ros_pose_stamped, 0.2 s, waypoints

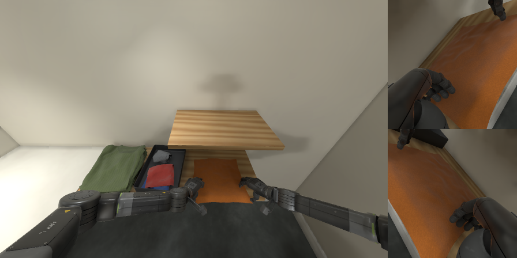R 450 -284 22, 20 12 -97, 84 49 23, 65, tips 15 7 124, 21 87 125, 4 87 125, -13 87 122, -27 89 109. L 449 -23 24, 20 -11 -97, -84 49 -23, 64, tips 15 -7 125, 21 -86 125, 4 -87 126, -12 -87 122, -27 -89 109. Base. Head 0 35. Camera 79 -2 707, 81 0 -58, 0 -100 0
right_pose: {position: {x: 0.4504, y: -0.2842, z: 0.0225}, orientation: {x: 0.496, y: 0.861, z: 0.101, w: 0.056}}
right_gripper: {position: 0.0646}
right_thumb: {thumb_x: 0.0153, thumb_y: 0.0069, thumb_z: 0.1241}
right_index: {index_x: 0.0207, index_y: 0.0865, index_z: 0.1255}
right_middle: {middle_x: 0.0044, middle_y: 0.0866, middle_z: 0.1249}
right_ring: {ring_x: -0.0126, ring_y: 0.0870, ring_z: 0.1217}
right_little: {little_x: -0.0274, little_y: 0.0889, little_z: 0.1091}
left_pose: {position: {x: 0.4487, y: -0.0227, z: 0.0238}, orientation: {x: -0.495, y: 0.862, z: -0.097, w: 0.059}}
left_gripper: {position: 0.0641}
left_thumb: {thumb_x: 0.0154, thumb_y: -0.0073, thumb_z: 0.1246}
left_index: {index_x: 0.0208, index_y: -0.0863, index_z: 0.1253}
left_middle: {middle_x: 0.0039, middle_y: -0.0865, middle_z: 0.1256}
left_ring: {ring_x: -0.0124, ring_y: -0.0870, ring_z: 0.1218}
left_little: {little_x: -0.0275, little_y: -0.0888, little_z: 0.1093}
base: {forward: 0.0000, left: 0.0000, turn_left: 0.000}
head: {pan: 0.001, tilt: 0.618}

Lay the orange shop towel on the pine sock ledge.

right_pose: {position: {x: 0.4482, y: -0.2862, z: 0.0231}, orientation: {x: 0.496, y: 0.861, z: 0.097, w: 0.055}}
right_thumb: {thumb_x: 0.0146, thumb_y: 0.0068, thumb_z: 0.1242}
right_index: {index_x: 0.0205, index_y: 0.0864, index_z: 0.1253}
right_ring: {ring_x: -0.0125, ring_y: 0.0871, ring_z: 0.1217}
right_little: {little_x: -0.0270, little_y: 0.0887, little_z: 0.1088}
left_pose: {position: {x: 0.4455, y: -0.0215, z: 0.0236}, orientation: {x: -0.495, y: 0.862, z: -0.094, w: 0.055}}
left_gripper: {position: 0.0644}
left_thumb: {thumb_x: 0.0155, thumb_y: -0.0070, thumb_z: 0.1248}
left_index: {index_x: 0.0208, index_y: -0.0864, index_z: 0.1253}
left_middle: {middle_x: 0.0040, middle_y: -0.0866, middle_z: 0.1256}
left_ring: {ring_x: -0.0124, ring_y: -0.0872, ring_z: 0.1218}
left_little: {little_x: -0.0279, little_y: -0.0887, little_z: 0.1089}
base: {forward: 0.0001, left: -0.0001, turn_left: 0.000}
